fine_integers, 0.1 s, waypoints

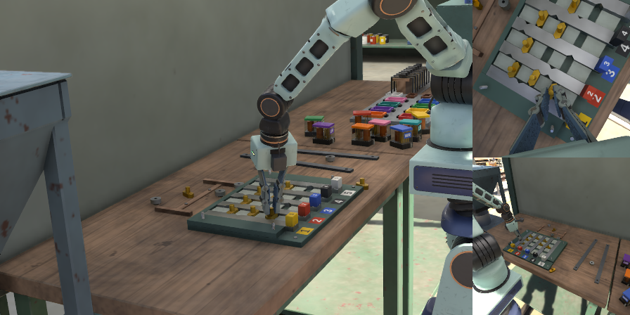R 423 201 937, 19 -20 -96, -72 -69 0, 12. Base. Camera -335 1634 1539, 49 -83 -28, -87 -49 -6
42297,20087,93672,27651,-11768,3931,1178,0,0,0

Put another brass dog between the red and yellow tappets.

42297,20087,93072,27638,-11748,3921,2198,-27,9,5
